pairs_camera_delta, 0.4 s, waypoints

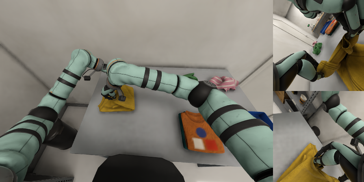R -113 33 512, 22 46 86, -97 6 22, 0, tips 15 40 104, 18 51 104, 3 42 106. L -109 -71 592, 22 45 86, -97 13 19, 1, tips 8 -28 104, 14 -41 105, 3 -41 106. Base. Camera 548, -1 -61 -79

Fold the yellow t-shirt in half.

R: position x=-43 y=+21 z=+27 rotation rx=+0.2 ry=+1.9 rz=-1.3 thumb thumb_x=-1 thumb_y=+13 thumb_z=-5 index index_x=+0 index_y=-4 index_z=-2 middle middle_x=+1 middle_y=-7 middle_z=-4 | L: position x=-44 y=+21 z=+28 rotation rx=-0.1 ry=+2.7 rz=-1.6 grip=-1 thumb thumb_x=+6 thumb_y=-16 thumb_z=-5 index index_x=+2 index_y=+11 index_z=-5 middle middle_x=+1 middle_y=+5 middle_z=-3 | base forward=+0 left=+0 turn_left=+0.0
